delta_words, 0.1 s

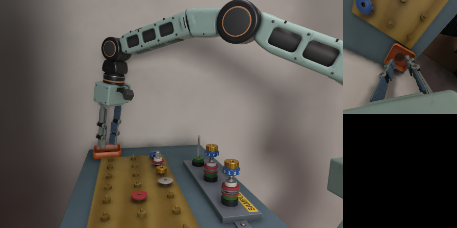R -198 218 789, -15 98 9, -51 0 -86, 38. Base. Camera 1125, 0 17 99, 100 -1 0

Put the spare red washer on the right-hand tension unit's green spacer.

R right 7 up 18 near 15 ccw 5 tipright 1 open 10 B500500500
